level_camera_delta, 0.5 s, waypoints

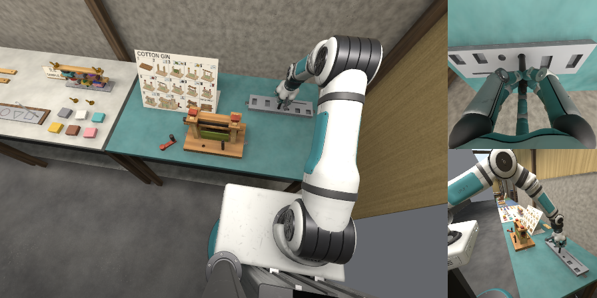R 310 821 687, 4 96 27, -41 -23 88, 11, tips 0 -11 146, 12 -4 146, 8 11 146, -9 12 146, -11 -3 146. Base. Camera 1723, 0 90 43, 100 0 0

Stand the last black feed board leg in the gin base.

R500455500500500500510t500525482i469510474m479472472r521471472l533510471 B500500500
